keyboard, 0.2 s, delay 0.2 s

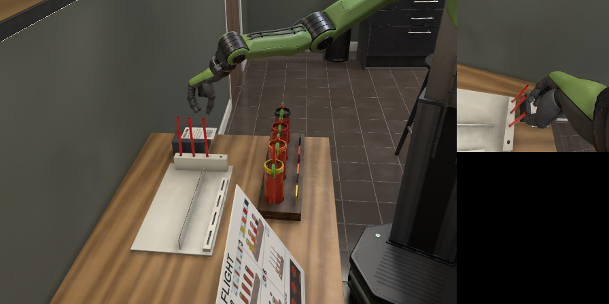R -112 570 1121, -3 100 -5, -85 0 53, 24, tips 15 27 124, 24 66 125, 6 66 126, -10 40 66. Base. Camera 1644, -3 55 84, 100 6 0

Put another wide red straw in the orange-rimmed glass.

> f14 q1
